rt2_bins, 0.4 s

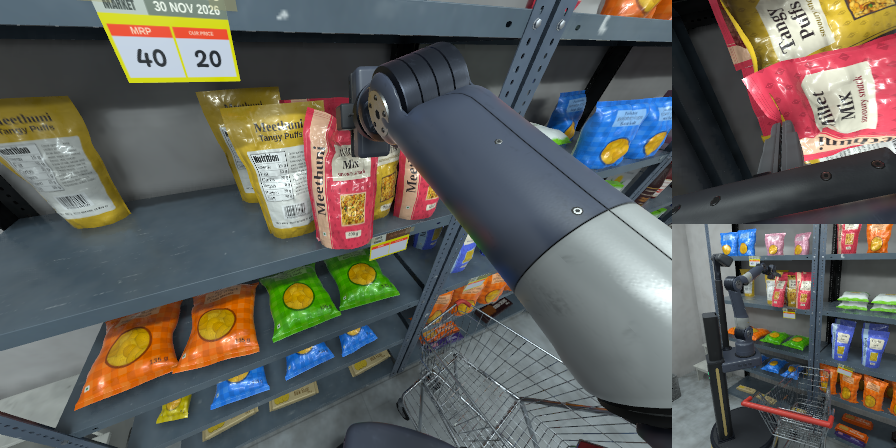R 459 248 1509, 86 41 -31, -28 -14 -95, 1. Base. Head 13 38. Camera 24 174 1613, 77 18 -61, 23 -97 0

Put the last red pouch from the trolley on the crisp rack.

0 128 128 124 128 128 128 255 128 128 128 128 128
